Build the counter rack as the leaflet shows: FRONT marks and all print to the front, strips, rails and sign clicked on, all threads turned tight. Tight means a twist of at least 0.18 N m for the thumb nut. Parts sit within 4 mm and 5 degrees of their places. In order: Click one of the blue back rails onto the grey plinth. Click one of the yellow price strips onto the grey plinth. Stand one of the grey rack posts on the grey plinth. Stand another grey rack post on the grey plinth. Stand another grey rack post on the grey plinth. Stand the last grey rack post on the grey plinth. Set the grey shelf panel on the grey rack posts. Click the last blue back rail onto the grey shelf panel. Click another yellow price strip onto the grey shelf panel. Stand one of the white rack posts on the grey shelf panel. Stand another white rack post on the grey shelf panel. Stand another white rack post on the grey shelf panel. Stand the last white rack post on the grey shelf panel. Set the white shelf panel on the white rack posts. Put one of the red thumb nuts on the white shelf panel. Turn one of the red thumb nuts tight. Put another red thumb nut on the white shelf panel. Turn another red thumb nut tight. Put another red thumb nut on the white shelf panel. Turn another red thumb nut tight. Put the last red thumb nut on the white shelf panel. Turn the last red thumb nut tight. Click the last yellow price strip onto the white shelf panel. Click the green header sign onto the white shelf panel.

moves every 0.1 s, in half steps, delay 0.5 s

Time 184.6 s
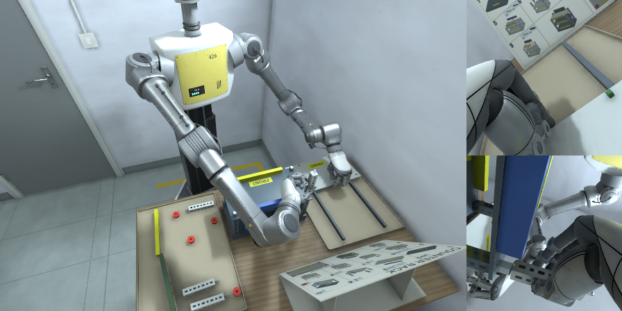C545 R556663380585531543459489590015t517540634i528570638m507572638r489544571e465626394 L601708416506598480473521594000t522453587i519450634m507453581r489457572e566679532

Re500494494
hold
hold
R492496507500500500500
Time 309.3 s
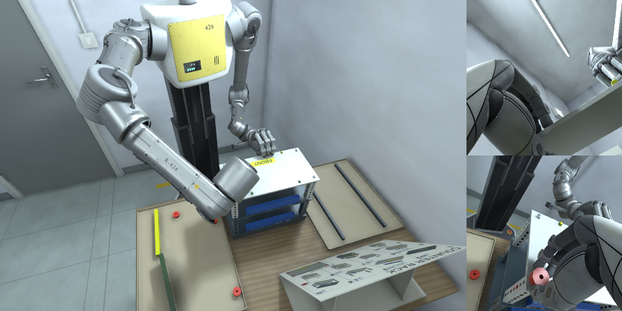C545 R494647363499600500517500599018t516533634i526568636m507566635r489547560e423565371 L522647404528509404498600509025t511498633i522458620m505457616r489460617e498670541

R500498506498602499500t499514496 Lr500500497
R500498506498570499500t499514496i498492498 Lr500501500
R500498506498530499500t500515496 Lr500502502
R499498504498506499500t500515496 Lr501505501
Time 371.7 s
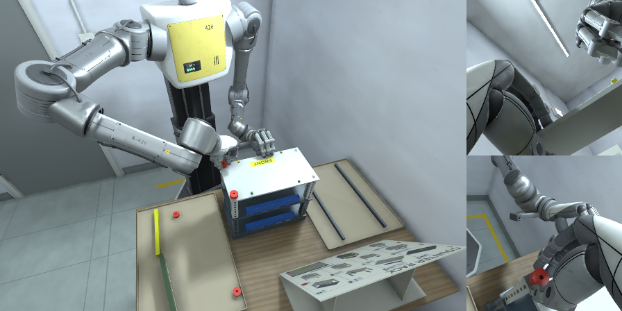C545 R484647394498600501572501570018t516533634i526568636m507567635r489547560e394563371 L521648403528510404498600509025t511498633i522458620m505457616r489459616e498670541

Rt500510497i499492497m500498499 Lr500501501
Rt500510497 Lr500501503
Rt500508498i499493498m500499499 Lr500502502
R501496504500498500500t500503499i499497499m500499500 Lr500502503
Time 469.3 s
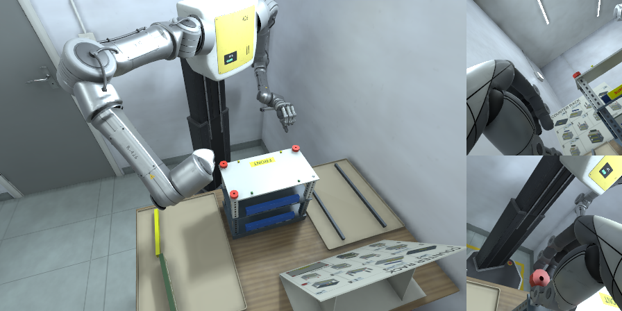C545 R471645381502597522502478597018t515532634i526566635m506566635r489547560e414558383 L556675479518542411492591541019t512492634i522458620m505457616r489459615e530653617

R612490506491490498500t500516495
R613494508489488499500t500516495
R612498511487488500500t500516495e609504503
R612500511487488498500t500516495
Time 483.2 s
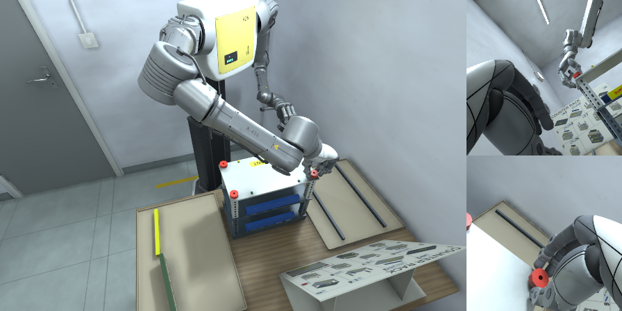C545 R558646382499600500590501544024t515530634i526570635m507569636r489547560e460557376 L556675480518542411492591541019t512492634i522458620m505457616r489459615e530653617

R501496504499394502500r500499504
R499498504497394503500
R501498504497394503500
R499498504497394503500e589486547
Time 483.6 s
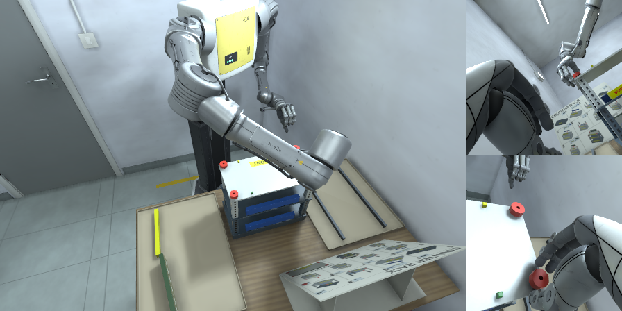C545 R558646382501600500534500594034t515526634i526575636m507576636r489545566e472569378 L556675479518542411492591541019t512492634i522458620m505457616r489459615e530654617

R499496504496394501500
R499496502496392501500
R499498502496394501500
R498498501494394502500
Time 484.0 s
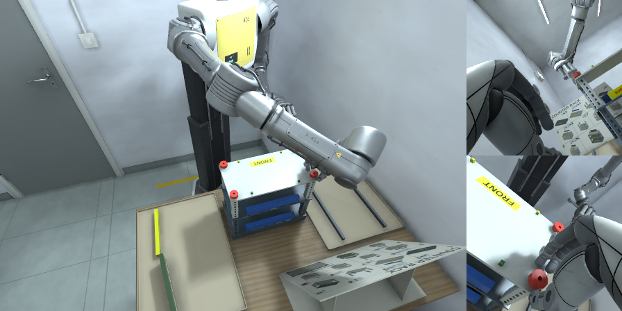C545 R558645382501600501459500591033t514526634i526575636m507575636r489544571e493572385 L556675480518542411492591541019t512492634i522458620m505457616r489459615e530654617

R496498501496394499500
R496498499496394499500
R496498499496394499500e493442504
R496500499498394501500
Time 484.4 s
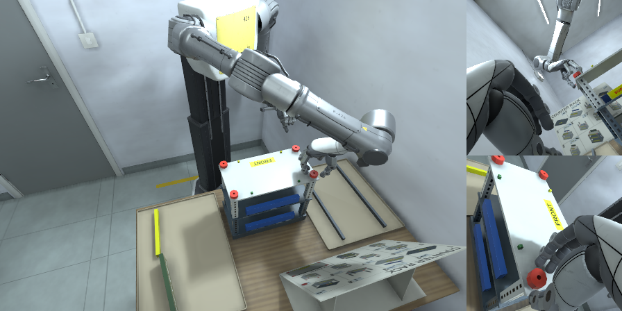C545 R558646383501600502407500537033t514526634i526575636m507575636r489544571e506567392 L556675480518542411492591541019t512492634i522458620m505457616r489459615e530653617

R498500501498394501500
R496500501498396501500
R496498501500396500500e457450488
R496498499500396500500
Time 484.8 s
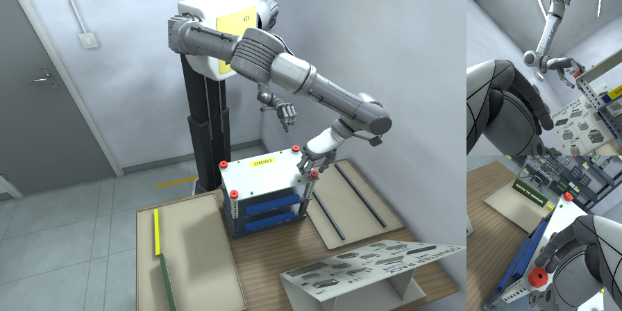C545 R558646383501600501407501463033t514526634i526575636m507575636r489544571e507557394 L556675480518542411492591541019t512492634i522458620m505457616r489459615e530653617

R496498499500418500500
R496500501499460498500
R498500501499490498500
hold
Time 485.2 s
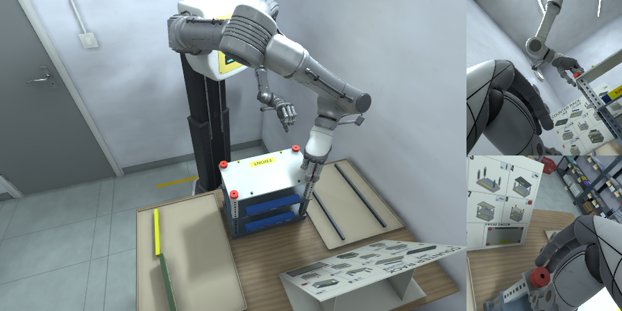C545 R558647383500600500460500408033t514526634i526575636m507575636r489544571e502546393 L556675480518542411492591541019t512492634i522458620m505457616r489459615e530653617

hold
hold
Rt500502500i500498500m500498500
Rt501505500i500494500m500494500
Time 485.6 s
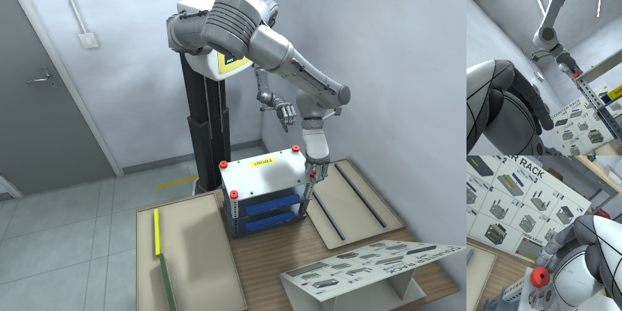C545 R558647383500600500506500400033t514526634i526575636m507575636r489544571e494539391 L556675480518542411492591541019t512492634i522458620m505457616r489459615e530653617

R496498501
Rt501504500i500495500m500494500
Rt501504501i500499500
Rt500501500i499498499m500499499
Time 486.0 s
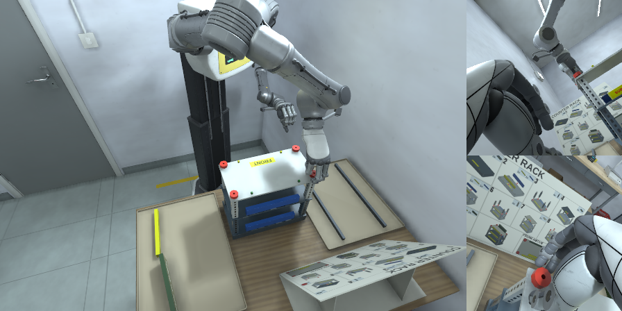C545 R558647382500600500506500400033t514526634i526575636m507575636r489544571e493539390 L556675480518542411492591541019t512492634i522458620m505457616r489459615e530653617

Rt500508498i499494499m500496498r500500499
Rt501516494i498489497m500491496r500500497
Rt501519493i498488496m500490496
Rt501518494i498488496r500500497
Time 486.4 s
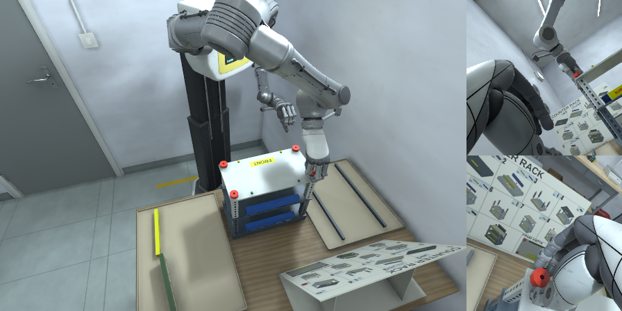C545 R558647382500600500506500400022t515531634i526570636m507568636r489544571e493539390 L556675480518542411492591541019t512492634i522458620m505457616r489459615e530653617

R499496502500504500500t501518495r500500497
R499496502500514500500t501519494i498488497m499491497r500500497
R499498502500528500500t501520494r500500497
R499498502500560500500t501518494i498489497m500492497r500501497
R499498502502590499500t501516495i499490497m500493497r500501497
R499498502500604500500t500513496i499492497m500495498r500501497
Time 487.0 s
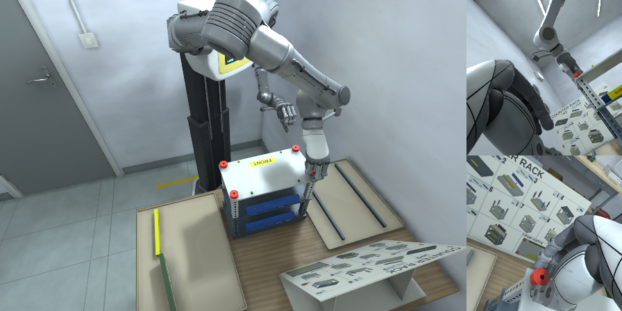C545 R558647382500600500506500400018t516533634i526568635m507566635r489544568e493539390 L556675480518542411492591541019t512492634i522458620m505457616r489459615e530653617

R501498502500606500500t500510498i499493498m500496499
R501498502500608500500t500508498i498494498m500497499r500501498e540552515
R499498502500608500500t500508498
R499498502500606500500t500507498i499495499m500497499r499501499
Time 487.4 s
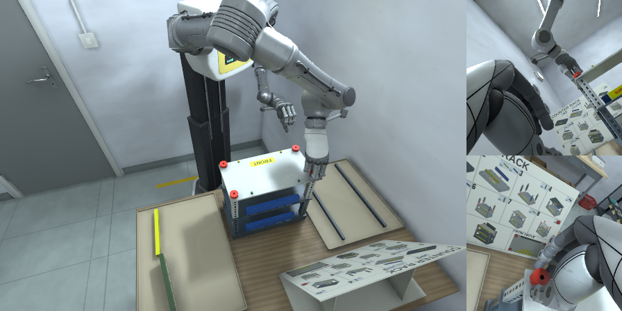C545 R558647382500600500482500402018t516533634i526568636m506566635r489544564e497541392 L556675480518542411492591541019t512492634i522458620m505457616r489459615e530653617

R498498501502606499500t500506498m500498499
R498498501502606499500t500506498r500500501
R496500499500606500500t500506498
R496498499500606500500t500509498m500497499
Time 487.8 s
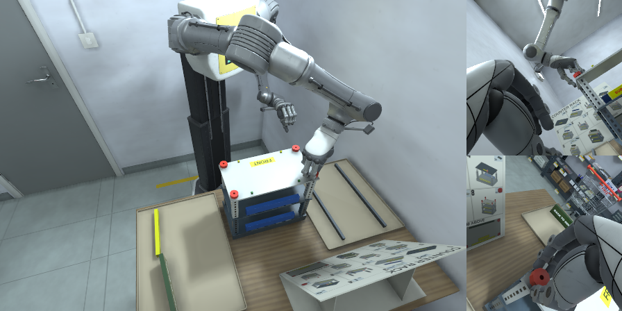C545 R558647382501600500419500442019t516532634i526568636m507566635r489545561e506551395 L556675480518542411492591541019t512492634i522458620m505457616r489459615e530653617

R496498499499606498500t500512497i498493498m500495498
R496498501499608498500t501515496i498492497
R496498499499608498500t500514496r500501499e434514459
R496498499501606498500t500512497i499493498
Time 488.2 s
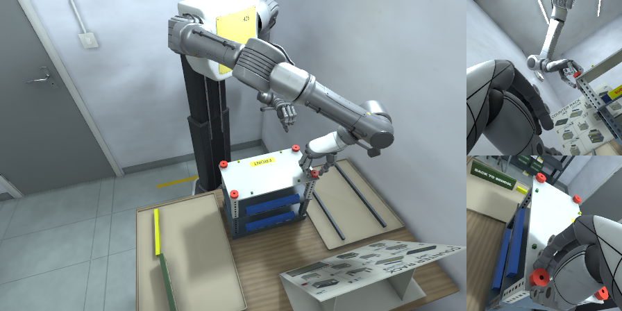C545 R558647383500600500401500516019t516532634i526568636m507567635r489546560e509564394 L556675480518542411492591541019t512492634i522458620m505457616r489459615e530653617

R496498499501606498500t500513497
R496498501499608498500t500514496i499492498
R496498501499608498500t500513496
R494498502499608498500t500511497i498493498e394472473
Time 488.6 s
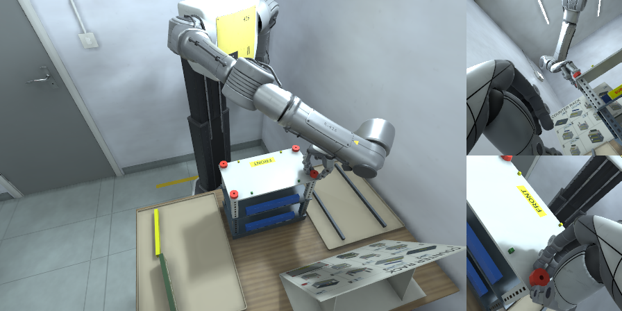C545 R558647382500600499441500581018t516532634i526567636m507566635r489546561e501572389 L556675480518542411492591541019t512492634i522458620m505457616r489459615e530653617

R494498502499608498500t500510497i498494498m500497499
R495498504499608496500t500509498
R497498505499606496500t500508498i499494498
R497498505499602498500t500509498
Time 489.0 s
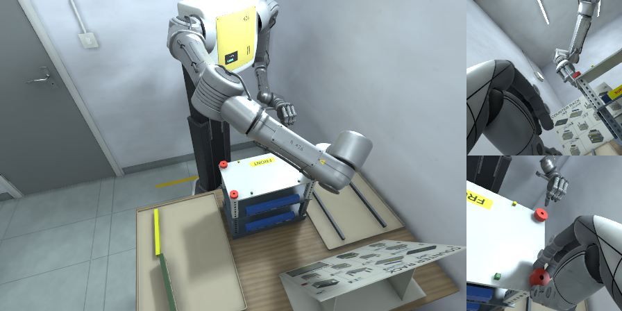C545 R558647382499600499515501599018t516532634i526568636m507566635r489547560e482571380 L556675480518542411492591541019t512492634i522458620m505457616r489459615e530653617

R498500507498594499500t500510497
R498498507497562497500t500511497i499493498
R497496505498526499500t500511497
Rt500513497m499496499
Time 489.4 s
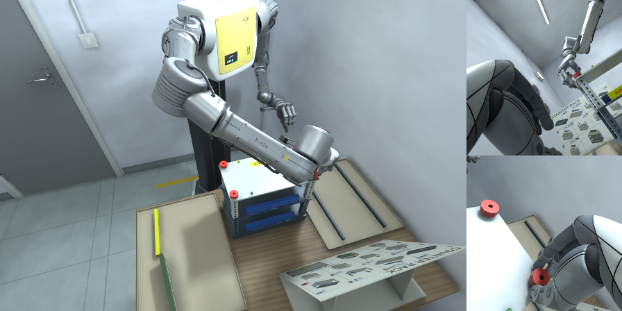C545 R558647382498600500581501559019t516532634i526568636m507566635r489547560e463564376 L556675480518542411492591541019t512492634i522458620m505457616r489459615e530653617

Rt500512497
Rt500510497i499494498
R497496505498496501500t500504499i499497499m500498499
R497494505498494501500t500499500i500499500m501500500
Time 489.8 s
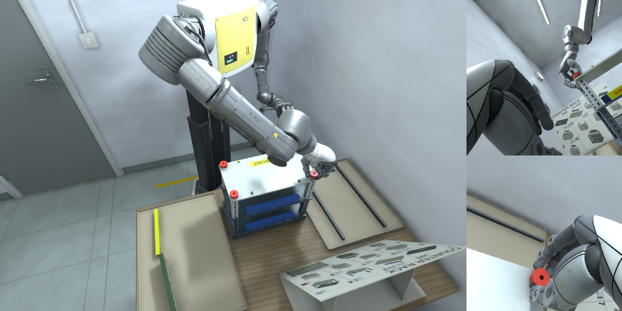C545 R558647382500600501600500499019t516532634i526568635m507566635r489547560e464545380 L556675480518542411492591541019t512492634i522458620m505457616r489459615e530654617

R499494504500482500500t500499500i499500500m501501500
R499494502500464500500t500499500i500501500
R498496501500436500500t500499500m500501500
R498496499500412500500t500498500i500502500m500503500
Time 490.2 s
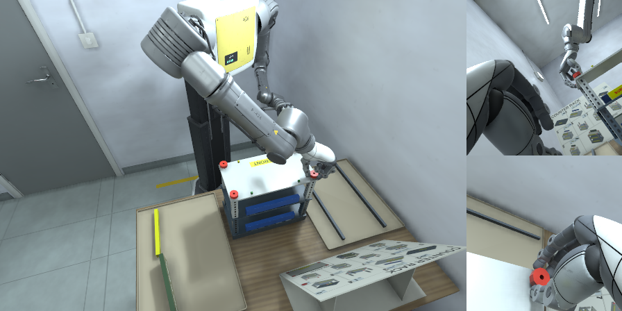C545 R558647382499600501600501497018t516533634i527568636m506566635r489547560e465543380 L556675479518542411492591541019t512492634i522458620m505457616r489459615e530654617

R498496501502400499500t499494499i500506499m500508499r500499502e525582493
R501496504502394499500t499495500m500508499r500498506
R504496505502394499500t500498500m500505500r500497507
R502496506500394500500i499501500m500501500r500498507
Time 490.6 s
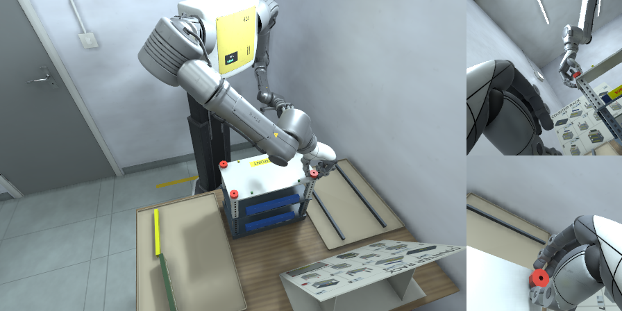C545 R558646382499600500599501511022t515531634i526569636m507568636r489547560e461549378 L556675480518542411492591541019t512492634i522458620m505457616r489459615e530653617

R502496506500396500500r500499505
R501498504498396501500m500499500
R499498504497394503500r500500502
R499498504497394503500
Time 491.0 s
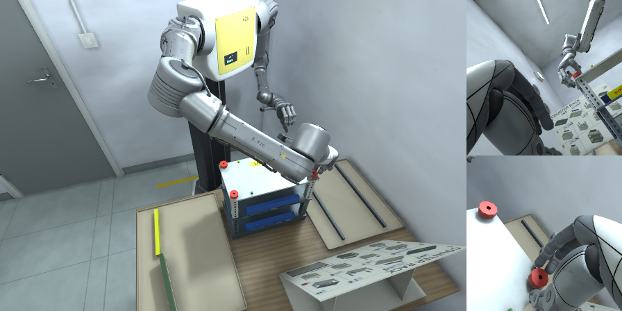C545 R558646382499600500570501572033t515526634i526574635m507575635r489546563e464566376 L556675479518542411492591541019t512492634i522458620m505457616r489459615e530653617

R502496506497394503500
R499498504496394501500
R499496504496394501500e564470539
R497496503496394501500
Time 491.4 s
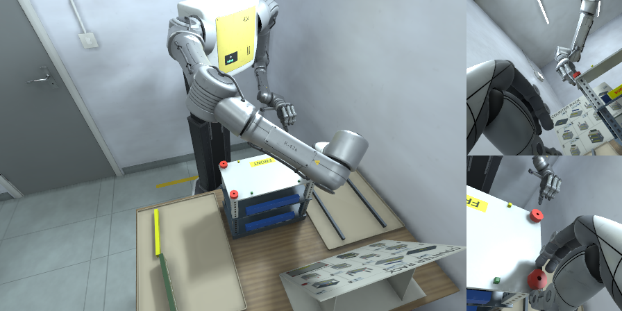C545 R558646382501600501501499600033t515526634i525575635m507576635r489544570e484572381 L556675480518542411492591541019t512492634i522458620m505457616r489459615e530653617

R498498501494396502500
R498500499494396502500
R498498501496394501500
R496498501496394501500e498440509
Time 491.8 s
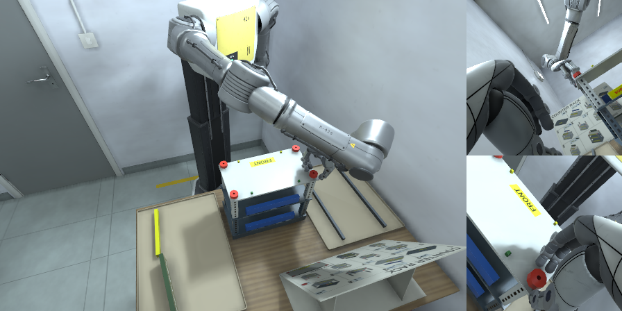C545 R558646382502600501432500573033t515526634i525575635m507575635r489544571e501572389 L556675480518542411492591541019t512492634i522458620m505457616r489459615e530653617

R496498499498394499500
R496498499498394501500
R496500499498396501500
R496500499500396500500
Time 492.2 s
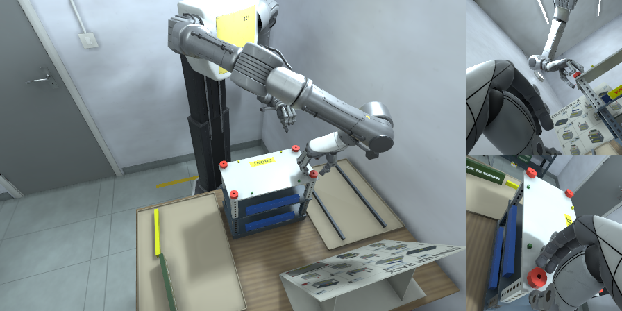C545 R558646383501600501400501507033t515526634i525575635m507575635r489544571e508563394 L556675480518542411492591541019t512492634i522458620m505457616r489459615e530653617

R496500501499396498500e454454485
R496500501499398498500
R496498501500432500500
R496498501500472500500
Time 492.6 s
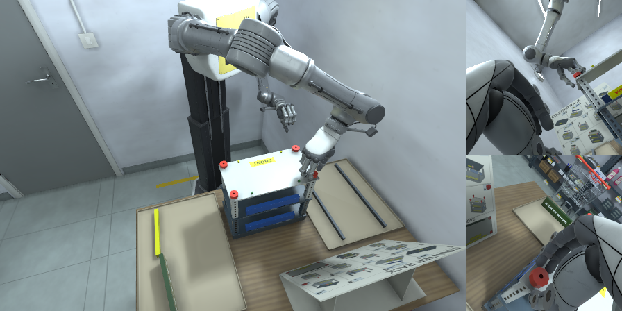C545 R558646383500600501424501435033t515526634i525575635m507575635r489544571e505551394 L556675480518542411492591541019t512492634i522458620m505457616r489459615e530653617

hold
hold
hold
hold
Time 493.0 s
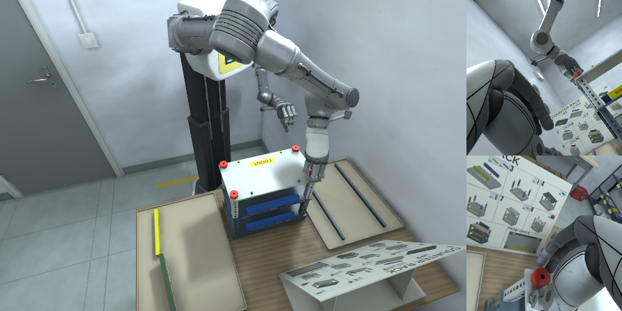C545 R558647383500600500490500400033t515526634i525575635m507575635r489544571e495541391 L556675480518542411492591541019t512492634i522458620m505457616r489459615e530653617

Rt500502500i500499500m500498500
Rt501504500i500496500m500495500
hold
R498498501t501504500i500496500m500495500
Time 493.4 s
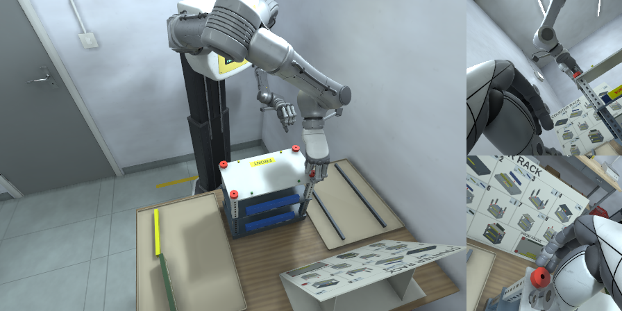C545 R558647383500600500503500400033t515526634i525575635m507575635r489544571e493540390 L556675480518542411492591541019t512492634i522458620m505457616r489459615e530653617

Ri500497500m500496500
Rt500503500i500496500
Rt500501500i500501500m500499500
Rt501509498i499497499m499495498r500500498
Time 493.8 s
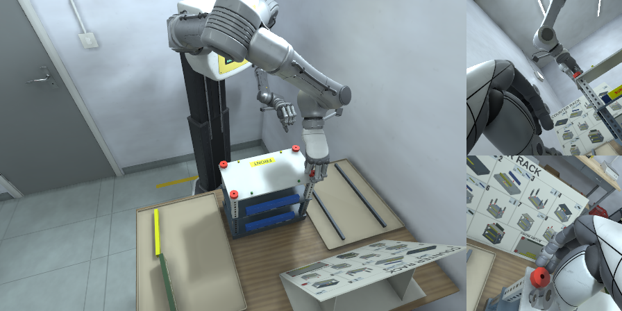C545 R558647383500600500502500400030t515528634i525574635m507573635r489544571e493540390 L556675480518542411492591541019t512492634i522458620m505457616r489459615e530653617

Rt501517495i499493498m499492497r500500497
Rt501516495i499492498r500500497
Rt501518494i499491497m500491496r500500497
Rt501518494i499490497r500500497
R498498501500506500500t501520494i499489497m500489496r500500497
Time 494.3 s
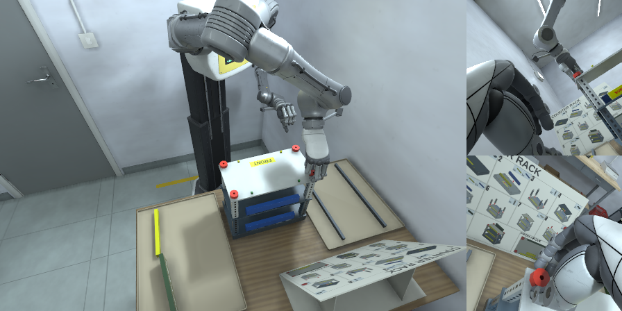C545 R558647383500600500502500400022t515532634i525570635m507568635r489544571e493540390 L556675480518542411492591541019t512492634i522458620m505457616r489459615e530653617

R499498502500516500500t501520493i498489497r500501497
R499498502500536500500t501521493i498489497r500501497
R499498502500570500500t501520493r500501497
R499498502500596500500t501520493r500501497
R499498502500606500500t501521493
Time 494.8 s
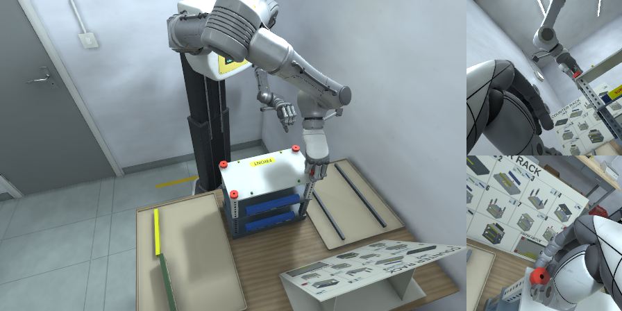C545 R558647383500600500502500400018t516534633i525569635m507567635r489544567e493540390 L556675480518542411492591541019t512492634i522458620m505457616r489459615e530653617

R499498502500608500500t501520493r500501498
R499498502500606500500t501519494i499490497m499491496r500501499
R498498501500606500500t501518494i499491497e528554510
R498498501500606500500t500517494
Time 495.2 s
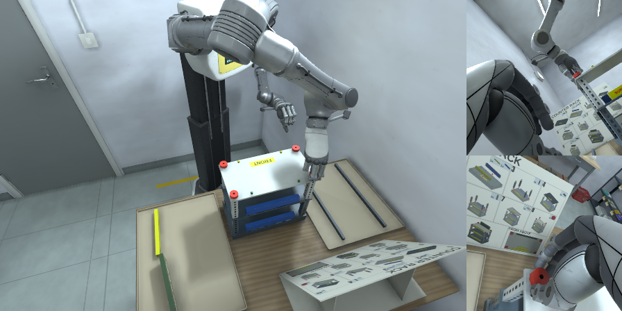C545 R558647382500600500474501403018t516534634i525569635m507566635r489545563e498543391 L556675480518542411492591541019t512492634i522458620m505457616r489459615e530653617

R498498501500606500500t500516495m500492497
R496498501500606500500t500516495
R496500499500606500500t500517495
R496500499499606498500t500517495i498492498
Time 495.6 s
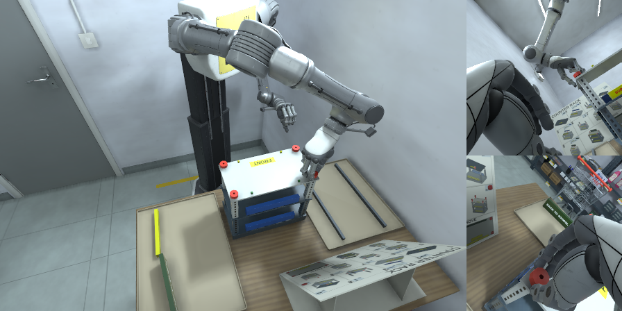C545 R558647383501600500414500449018t516534634i526569635m507566635r489546560e506554394 L556675480518542411492591541019t512492634i522458620m505457616r489459615e530653617

R496498499499606498500t500516495
R496498499501606498500t500516495m500493497
R496500499501606498500t500516495
R494500500499608498500t500515495e412498455
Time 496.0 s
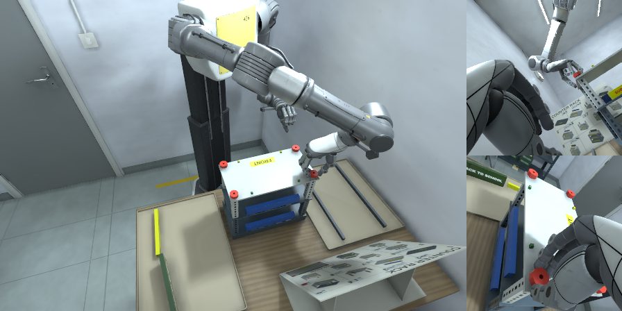C545 R558647383500600499403500524018t516534634i526569635m507566635r489546560e508565394 L556675480518542411492591541019t512492634i522458620m505457616r489459615e530653617

R494498500500608500500t500514496i499493498
R494498502501608498500t500514496m499494498
R496498501499606498500t500514496
R494498502499606498500t500514496
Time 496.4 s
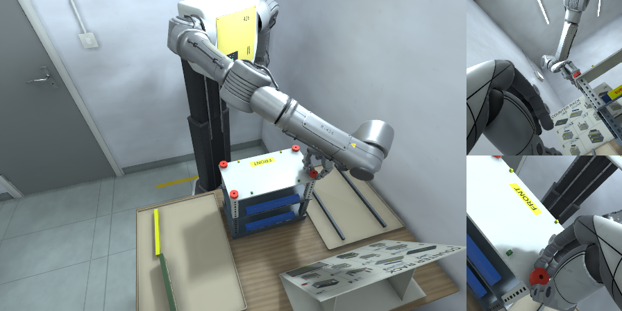C545 R558647382500600499448500585018t516534634i525569635m507566635r489546560e499573388 L556675480518542411492591541019t512492634i522458620m505457616r489459615e530653617

R495498504499608496500t499514496
R497498503499608496500t499514496
R497498505499604496500t499514496
R498500507498598499500t499514496
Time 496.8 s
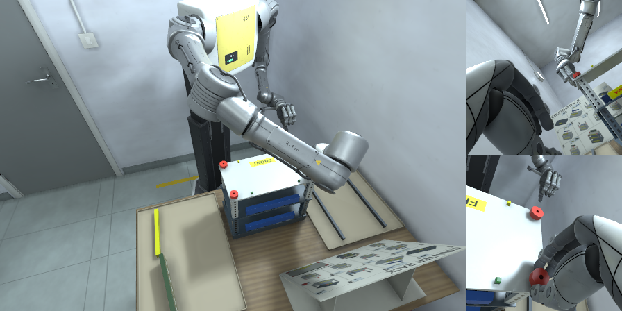C545 R558647382498600500523501597018t516533634i525569635m507566635r489546560e479571379 L556675480518542411492591541019t512492634i522458620m505457616r489459615e530653617

R498500507498584499500t499514496
R497498505498548499500t499514496
R497498505498516499500t499514496
Rt499514496
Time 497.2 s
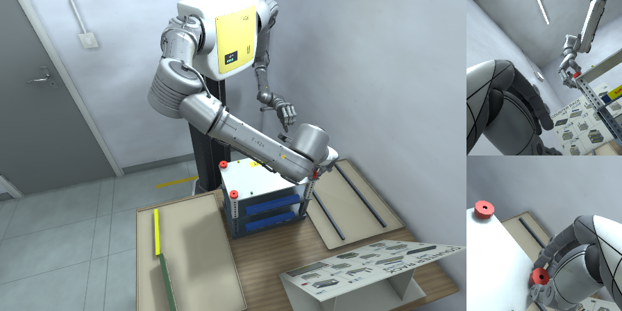C545 R558647382498600500585501553018t516534634i526569635m506566635r489546560e461564376 L556675480518542411492591541019t512492634i522458620m505457616r489459615e530653617

Rt499514496
R497498503t499513496
Rt499512496i499494498m500495498
R497498505500498500500t499506498i500497499m500497499
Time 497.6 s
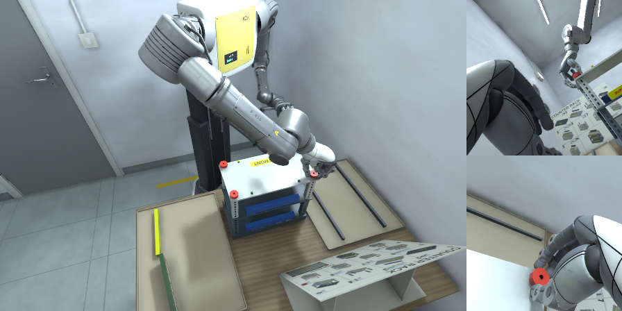C545 R558647382499600501600501498018t516533634i525569635m506566635r489546560e464545379 L556675480518542411492591541019t512492634i522458620m505457616r489459615e530653617

R497496505500496500500t500500501i500499500m500499500
R499496502500484500500t500499500i500501500m500501500
R499496502500468500500
R498496501500440500500t500500499i500501500m500501500e467586481
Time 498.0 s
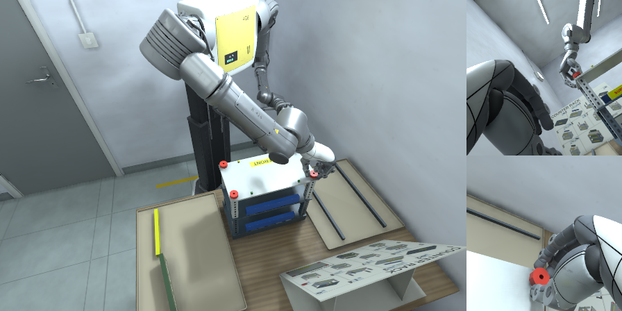C545 R558647382500600500600501497018t516534634i526569635m506566635r489546560e465544380 L556675479518542411492591541019t512492634i522458620m505457616r489459615e530653617

R498494501500412500500t500499500i500501500m500502500
R498494501502394499500t499495500i500505500m500506500r500499501
R501496502502386499500t499494500i499506499m500509499r500498505
R502498506499386498500t499496500i500504500m501507499r500499506
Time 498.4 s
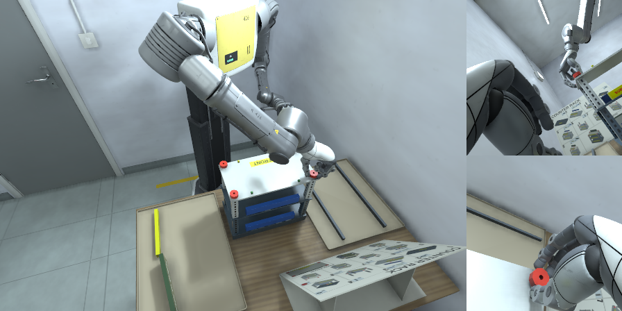C545 R558647382499600500600501502020t515532635i526570635m506567636r489546560e463546379 L556675480518542411492591541019t512492634i522458620m505457616r489459615e530653617

R502496506500386500500i500501500m501502500r500499506
R502496506499386502500i500499500r500499506
R502496506499386502500i500498500r500499505
R502498506498386501500
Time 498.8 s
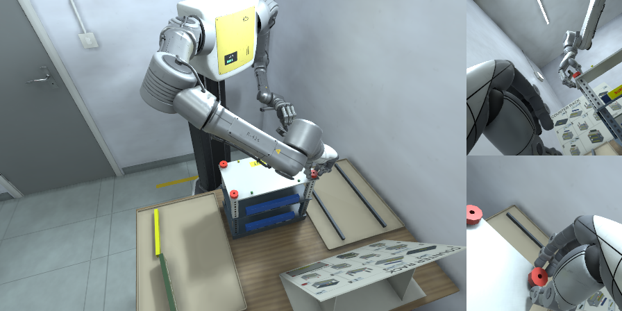C545 R557646382499600500583501556025t515530634i526573635m506571636r489546560e460564376 L556675479518542411492591541019t512492634i522458620m505457616r489459615e530653617

R499498504496388501500
R499496502494388502500
R499496502495386504500e581474547
R499498502495386504500
